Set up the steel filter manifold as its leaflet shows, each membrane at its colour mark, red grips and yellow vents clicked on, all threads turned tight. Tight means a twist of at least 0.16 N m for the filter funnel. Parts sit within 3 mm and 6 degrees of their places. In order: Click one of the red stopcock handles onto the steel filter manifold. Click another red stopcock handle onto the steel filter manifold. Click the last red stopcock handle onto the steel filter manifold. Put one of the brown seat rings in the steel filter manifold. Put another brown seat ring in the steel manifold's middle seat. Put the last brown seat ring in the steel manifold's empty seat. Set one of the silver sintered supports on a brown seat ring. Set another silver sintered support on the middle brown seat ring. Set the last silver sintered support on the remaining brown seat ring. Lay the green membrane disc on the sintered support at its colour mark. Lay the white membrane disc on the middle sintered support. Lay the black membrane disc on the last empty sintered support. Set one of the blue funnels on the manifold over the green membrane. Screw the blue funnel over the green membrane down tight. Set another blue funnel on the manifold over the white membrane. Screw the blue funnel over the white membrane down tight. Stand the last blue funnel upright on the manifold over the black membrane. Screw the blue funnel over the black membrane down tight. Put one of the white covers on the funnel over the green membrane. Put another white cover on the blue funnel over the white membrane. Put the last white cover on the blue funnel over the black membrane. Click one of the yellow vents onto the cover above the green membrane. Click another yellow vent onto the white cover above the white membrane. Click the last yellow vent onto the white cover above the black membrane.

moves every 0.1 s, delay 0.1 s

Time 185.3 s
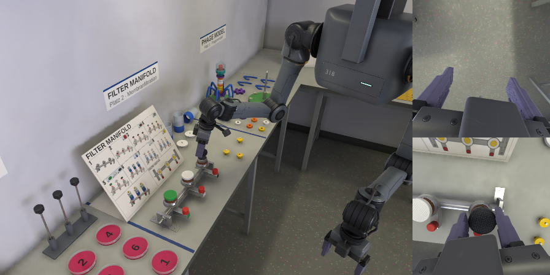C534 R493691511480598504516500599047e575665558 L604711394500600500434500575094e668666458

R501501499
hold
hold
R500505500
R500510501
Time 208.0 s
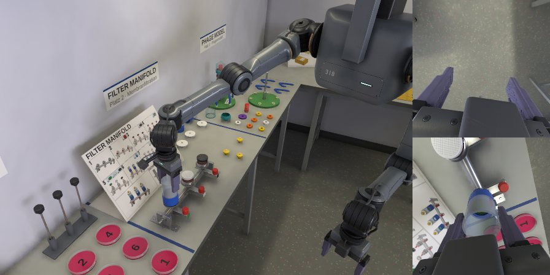C534 R467686454500600500574500433057e526608512 L604711394500600500434500575094e668666458

R500500500500546500500e504514503
R500500500500550500500
R500500500500552500500
R500500500500553500500
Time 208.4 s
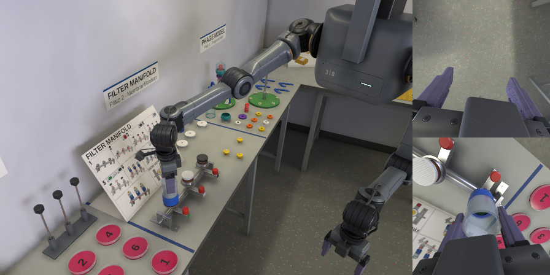C534 R467686454500600500519500402057e528613513 L604711395500600500434500575094e668666458

R500500500500553500500
R500500500500553500500
R500500500500553500500
R500500500500552500500
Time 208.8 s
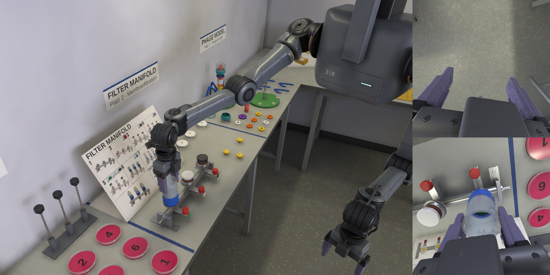C534 R467686454500600500441500419057e532620514 L604711394500600500434500575094e668666458

R500500500500552500500
R500500500500553500500
R500500500500553500500
R500500500500552500500
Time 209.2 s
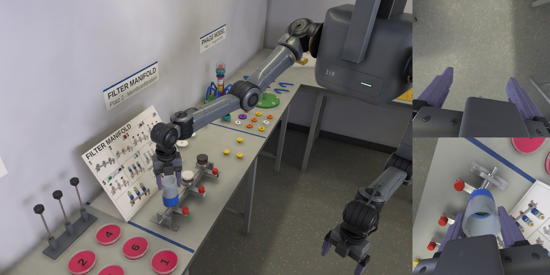C534 R467686454500600500401500487057e536625513 L604711394500600500434500575094e668666458

R500500500500552500500
R499500500500552500500e504494492
R499500500500552500500
R499500500500553501500
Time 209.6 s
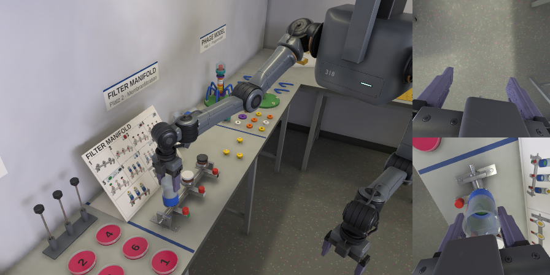C534 R467686454501600500422500563057e538624510 L604711394500600500434500575094e668666458

R499500500500553501500
R499500500500552500500e497481488
R499500500500552500500
R499500500500553500500
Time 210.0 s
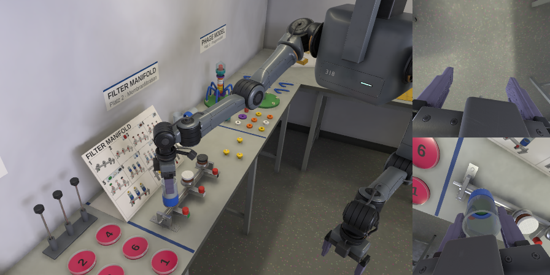C534 R467686454500600500492500600057e538619505 L604711394500600500434500575094e668666458

R499500500500553500500
R499500501500552500500
R499500501500552500500e498491498
R500500500500552500500e499496499
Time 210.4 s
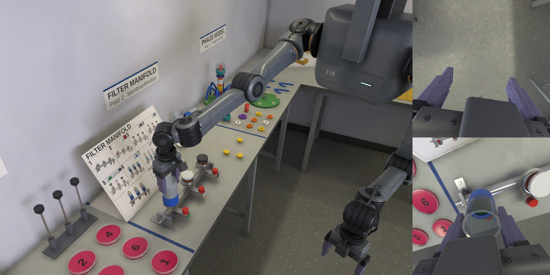C534 R467686454500600500567500574057e536610502 L604711394500600500434500575094e668666458

R500500500500552500500e500500500
R500500500500553500500e500501500
R500500501500553500500e500501500
R500500501500552500500e499498500
